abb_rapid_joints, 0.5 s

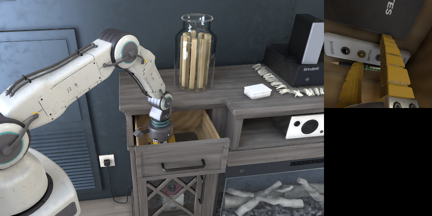R joints 4 68 83 29 11, 542 -37 10, 0 0 -100, -26 -96 0, 69. Torso joints 458. Camera -72 -515 694, 68 52 -52, 61 -80 -1
MoveAbsJ [4.5,68.2,83.1,28.6,10.8], vmax, fine, tool0;
g_MoveTo 69.4;
Set_torso [458.5];

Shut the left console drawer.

MoveAbsJ [4.7,61.0,86.1,32.9,12.7], vmax, fine, tool0;
g_MoveTo 68.7;
